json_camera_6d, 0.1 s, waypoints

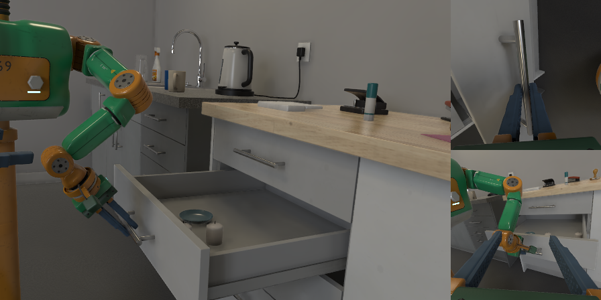R -330 -7 606, 56 -5 83, 77 40 -50, 80. L -218 175 902, 46 67 58, -70 68 -23, 12. Camera 383, 6 -98 -18
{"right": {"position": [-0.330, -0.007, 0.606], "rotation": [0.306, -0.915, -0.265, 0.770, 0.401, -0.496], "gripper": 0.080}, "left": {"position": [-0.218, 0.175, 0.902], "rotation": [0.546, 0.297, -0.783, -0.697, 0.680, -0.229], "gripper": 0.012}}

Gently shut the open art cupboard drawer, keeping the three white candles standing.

{"right": {"position": [-0.329, -0.007, 0.607], "rotation": [0.306, -0.915, -0.263, 0.770, 0.400, -0.497], "gripper": 0.080}, "left": {"position": [-0.130, 0.173, 0.947], "rotation": [0.531, 0.255, -0.808, -0.652, 0.732, -0.198], "gripper": 0.000}}
